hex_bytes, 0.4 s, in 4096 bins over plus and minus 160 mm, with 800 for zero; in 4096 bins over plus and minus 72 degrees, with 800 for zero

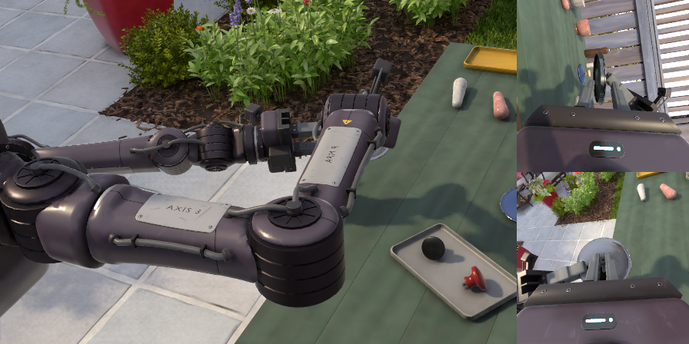R 81 696 1088, 5 56 83, 94 26 -23, 9. L 37 712 1095, 100 0 -3, -1 -97 -24, 30. Camera 1662, -8 57 82, 99 13 0

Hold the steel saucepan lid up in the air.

800800800800800800FF780D7F87D67E38077F7FFE
